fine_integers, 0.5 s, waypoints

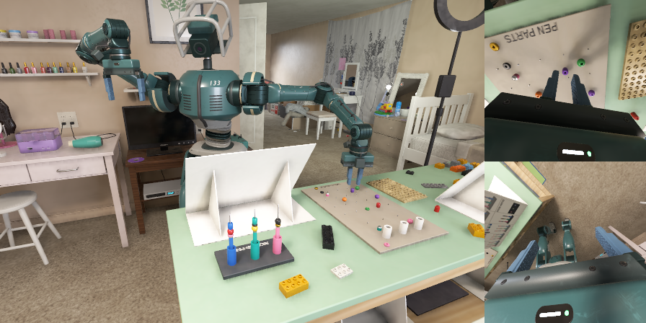R 377 -177 404, 0 0 -100, 0 -100 0, 110. L 145 645 57, 0 1 -100, -12 99 1, 25. Base. Camera 1187 414 504, -92 -21 -35, -22 98 -1
37660,-17740,40393,-31411,-5,1,11000,14522,64541,5667,1848,-31337,-81,2539,0,0,0

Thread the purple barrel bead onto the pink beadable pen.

37664,-17733,40389,-31412,-5,3,11000,14575,64490,2636,1835,-31341,-79,2539,-6,8,-2
